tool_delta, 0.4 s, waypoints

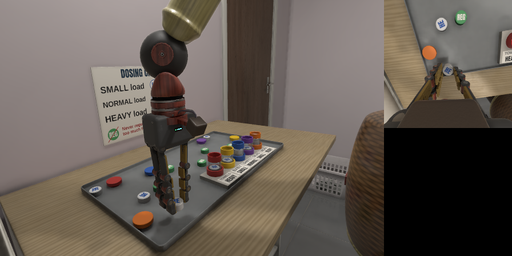R -47 249 383, 0 100 0, 75 0 66, 30. Camera 316, -1 26 97, 100 5 0

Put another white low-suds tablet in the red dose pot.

R555646451500500474495
